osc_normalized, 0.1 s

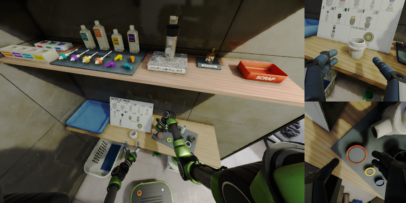R 520 -125 69, 1 -2 -100, 38 -93 2, 79, tips 0 -49 146, 12 48 147, -12 48 147. L 458 128 51, 97 -3 -23, -3 -100 0, 84, tips 0 51 145, 12 -50 147, -12 -50 147. Base. Camera 112 -9 934, 68 -7 -73, -11 -99 0

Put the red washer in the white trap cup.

[-0.006, -0.007, -0.040, 0.000, 0.000, 0.000, -0.26, 0.000, 0.000, 0.000, 0.000, 0.000, 0.000, 0.000, 0.000, 0.000, 0.000, 0.000, 0.000, 0.000, 0.000, 0.000, -0.34, 0.000, 0.000, 0.000, 0.000, 0.000, 0.000, 0.000, 0.000, 0.000, 0.000, 0.000, 0.000]
